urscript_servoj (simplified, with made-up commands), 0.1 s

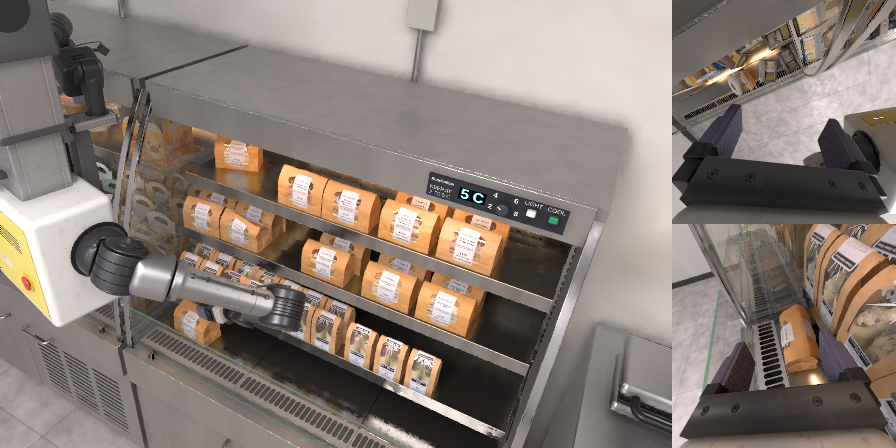R joints 62 38 -117 97 11 21 -144, 385 -52 922, -4 93 -37, 100 4 0, 80. L joints 15 125 26 117 -43 99 14, 288 357 1525, 14 -1 -99, -38 -92 -4, 94. Torso joints 501. Base. Camera -369 -1125 2065, 66 52 -54, 65 -76 6
right: servoj([1.0828, 0.6683, -2.0493, 1.6878, 0.1913, 0.3752, -2.5056])
right: rq_move(39)
left: servoj([0.2590, 2.1808, 0.4563, 2.0358, -0.7483, 1.7207, 0.2516])
left: rq_move(0)
set_torso([0.501])
set_base([0.000, 0.000, 0.0000])

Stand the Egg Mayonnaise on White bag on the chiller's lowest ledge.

right: servoj([1.1552, 0.7106, -2.0141, 1.8479, 0.2279, 0.2142, -2.4495])
right: rq_move(136)
left: servoj([0.2592, 2.1800, 0.4554, 2.0381, -0.7495, 1.7199, 0.2525])
set_torso([0.502])
set_base([0.000, 0.000, -0.0001])
